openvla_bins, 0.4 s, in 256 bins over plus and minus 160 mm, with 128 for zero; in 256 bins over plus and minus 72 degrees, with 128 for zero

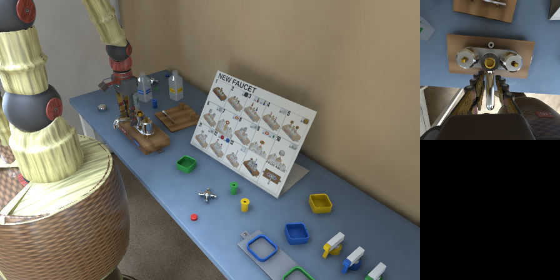R -306 -80 1315, 0 81 58, 71 41 -57, 27. Base. Camera 809, 0 -81 -59

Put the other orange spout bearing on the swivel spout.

125 106 123 129 129 129 110 128 128 128
